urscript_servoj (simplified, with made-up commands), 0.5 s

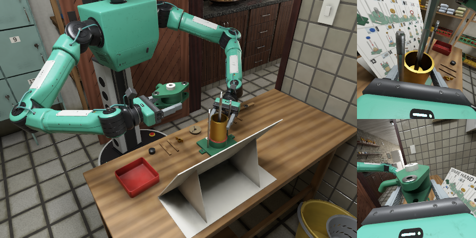R joints 42 56 -38 95 -32 53 -76, 627 -229 322, 21 98 0, 98 -21 -1, 76. L joints 69 34 -94 84 -27 20 -87, 673 -1 118, 26 -91 -34, -96 -27 0, 73. Torso joints 630. Base. Camera 1154 -720 768, -57 57 -59, 72 69 -3
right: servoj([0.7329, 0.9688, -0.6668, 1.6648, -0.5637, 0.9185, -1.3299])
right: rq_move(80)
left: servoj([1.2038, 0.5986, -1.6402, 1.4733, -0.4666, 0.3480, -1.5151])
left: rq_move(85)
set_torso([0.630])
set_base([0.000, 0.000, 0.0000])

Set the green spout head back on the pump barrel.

right: servoj([0.7738, 0.9044, -0.7119, 1.6794, -0.6201, 0.8511, -1.2881])
right: rq_move(116)
left: servoj([1.2234, 0.7413, -1.6316, 1.5766, -0.4803, 0.3949, -1.5041])
left: rq_move(45)
set_base([0.000, 0.000, -0.0003])
